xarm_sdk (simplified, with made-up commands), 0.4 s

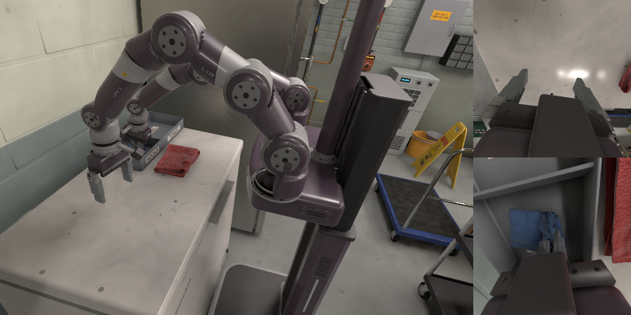R 625 -94 880, 14 -8 -99, -99 0 -14, 9. L 499 224 978, 0 0 -100, -17 -99 0, 94. Base. Camera 82 728 1484, 14 -83 -54, -97 -23 10
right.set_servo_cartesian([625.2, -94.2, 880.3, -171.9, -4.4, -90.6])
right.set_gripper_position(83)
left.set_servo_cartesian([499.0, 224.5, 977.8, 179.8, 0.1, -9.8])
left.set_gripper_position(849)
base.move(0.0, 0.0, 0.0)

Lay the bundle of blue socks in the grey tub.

right.set_servo_cartesian([614.0, -94.5, 881.7, -172.3, -4.2, -91.0])
right.set_gripper_position(264)
left.set_servo_cartesian([499.2, 224.5, 977.7, 179.7, 0.1, -9.8])
left.set_gripper_position(850)
